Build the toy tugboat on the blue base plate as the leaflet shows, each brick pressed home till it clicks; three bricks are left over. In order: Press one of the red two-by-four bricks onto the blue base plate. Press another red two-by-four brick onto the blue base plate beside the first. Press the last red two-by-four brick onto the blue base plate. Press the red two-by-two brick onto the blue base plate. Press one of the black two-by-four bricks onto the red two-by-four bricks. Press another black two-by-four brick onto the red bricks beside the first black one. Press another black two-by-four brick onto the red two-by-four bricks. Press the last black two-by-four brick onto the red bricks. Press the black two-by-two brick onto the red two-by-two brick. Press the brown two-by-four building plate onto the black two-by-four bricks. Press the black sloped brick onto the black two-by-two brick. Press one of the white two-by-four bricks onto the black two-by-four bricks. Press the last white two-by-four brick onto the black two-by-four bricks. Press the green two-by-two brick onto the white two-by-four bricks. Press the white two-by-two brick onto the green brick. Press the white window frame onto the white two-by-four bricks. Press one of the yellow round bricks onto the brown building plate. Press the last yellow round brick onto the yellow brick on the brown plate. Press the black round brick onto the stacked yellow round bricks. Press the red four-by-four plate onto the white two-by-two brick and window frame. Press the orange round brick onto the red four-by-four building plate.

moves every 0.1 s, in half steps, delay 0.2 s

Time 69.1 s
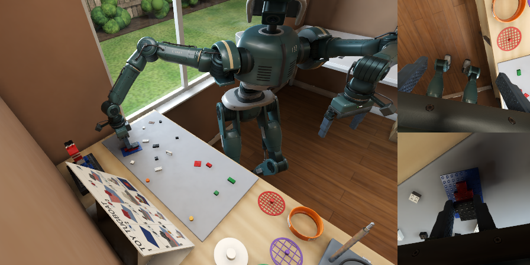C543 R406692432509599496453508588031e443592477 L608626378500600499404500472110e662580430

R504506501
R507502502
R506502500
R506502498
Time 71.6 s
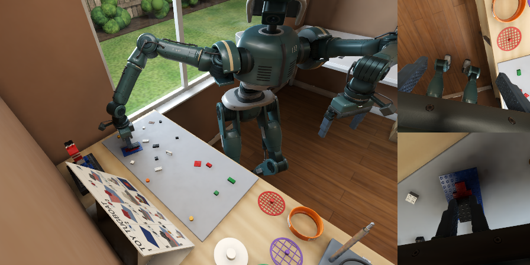C543 R407691432500600499453501588016e444588477 L608626378501600499404500472110e662580430

R500518500
R503528501
R503536501502498499500
R503538501
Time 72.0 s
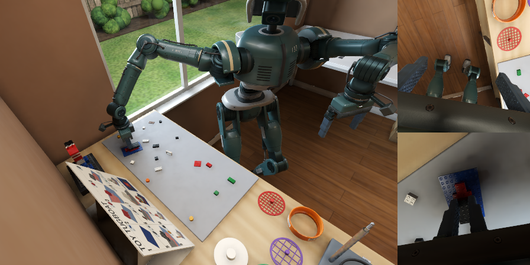C543 R407693432500600499453501588016e443589476 L608626378500600499404500472110e662580430

R503538501
hold
hold
R503518501
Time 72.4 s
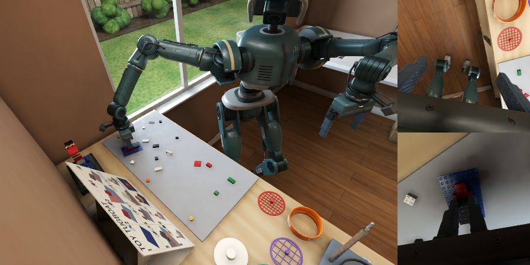C543 R407693432500600499453501588016e443590475 L609627378500600499404500472110e662580430

R500502500500500500500
R500494500
R503486501500498500500
R515482501500484500500
R528482501500466500526
